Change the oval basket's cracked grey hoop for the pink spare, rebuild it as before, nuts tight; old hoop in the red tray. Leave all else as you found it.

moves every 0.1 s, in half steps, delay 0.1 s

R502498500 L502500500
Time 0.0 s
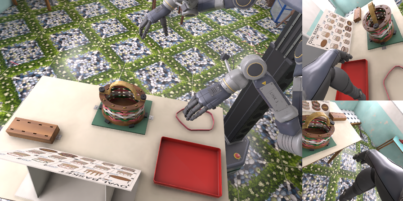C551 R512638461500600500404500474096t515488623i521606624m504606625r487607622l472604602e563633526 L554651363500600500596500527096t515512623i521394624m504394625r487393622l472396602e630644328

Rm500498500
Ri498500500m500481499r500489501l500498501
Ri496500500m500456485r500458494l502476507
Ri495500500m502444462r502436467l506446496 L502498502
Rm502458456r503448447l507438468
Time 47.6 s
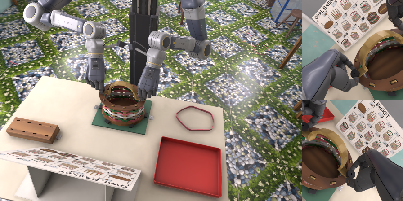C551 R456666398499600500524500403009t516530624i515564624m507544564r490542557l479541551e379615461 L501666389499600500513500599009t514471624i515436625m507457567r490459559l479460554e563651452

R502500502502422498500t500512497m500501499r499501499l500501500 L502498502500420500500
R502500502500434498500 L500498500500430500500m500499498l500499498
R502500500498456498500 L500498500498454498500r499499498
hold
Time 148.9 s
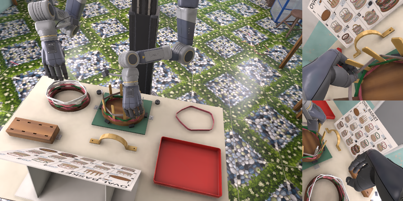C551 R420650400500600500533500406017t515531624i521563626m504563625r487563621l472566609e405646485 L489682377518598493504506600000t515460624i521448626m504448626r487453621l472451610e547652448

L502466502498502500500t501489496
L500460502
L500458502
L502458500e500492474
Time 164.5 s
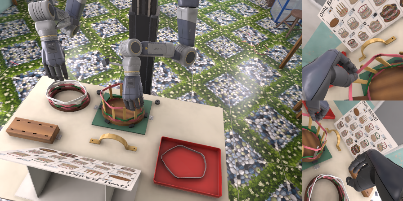C551 R420650400500600500533500406017t515531624i521563626m504563625r487563621l472566609e405646485 L489672377514599495506505600000t515460624i521447625m505449625r487453621l472451610e548650444

L502542502
L502542504
L502540502
L500538502
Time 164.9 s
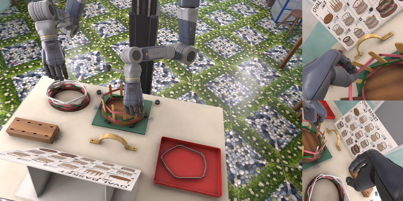C551 R420650400500600500533500406017t515531624i521563626m504563625r487563621l472566609e405646485 L489681378513599494506505600000t515460624i521447625m505449625r487453621l472451610e549652448

L502532502
L502524502t500490496i500507497m500504497
L500512502t500497499i500502499m500501499
Lt500501500i500499500m500499500r500499500l500499500
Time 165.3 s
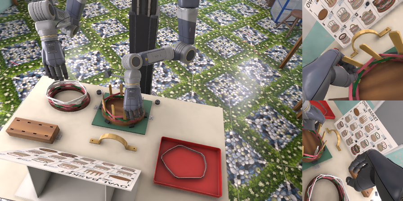C551 R420650400500600500533500406017t515531624i521563626m504563625r487563621l472566609e405646485 L489688378513599494506505600000t515460624i521448625m505448625r487453621l472451610e549652450

L502498502t500502500i499498500m500498500r500497500l500497500
Lt500503500i500497500m500497500r500496500l500496500
Lt500503500i500496500m500497500r500496500l500496500
Li500496500m500496500r500496500l500496500
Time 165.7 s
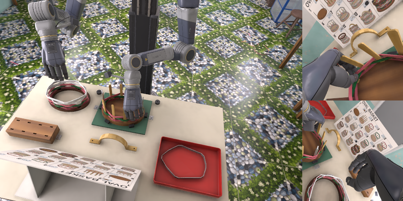C551 R420650400500600500533500406017t515531624i521563626m504563625r487563621l472566609e405646485 L489688378513599494506505600003t515463624i521445625m505446625r487450621l472448610e549652450

Lt500501500m500496500r500492500l500494500
Lt500503500i500496500m500495500r500490500l500491500
L502486500t500505500i500495500m500494500r500490500
R498502502500502500500 L502470500l500493500
